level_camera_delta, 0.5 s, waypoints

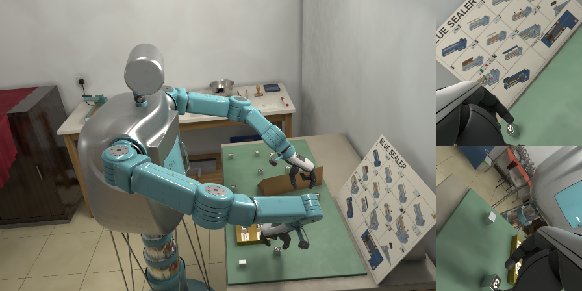R 101 854 866, 10 97 23, -93 1 37, 22, tips 15 21 125, 15 73 125, 6 44 74. L 235 813 1114, -1 100 0, -99 -1 15, 23, tips 15 -20 124, 15 -73 125, 7 -43 74. Base. Camera 912, -5 48 87, 100 10 0

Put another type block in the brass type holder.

R500500500500500500499t500500500i500499500m500500500 L559542525500506500501t500500500i500500500m500500500 B500500500
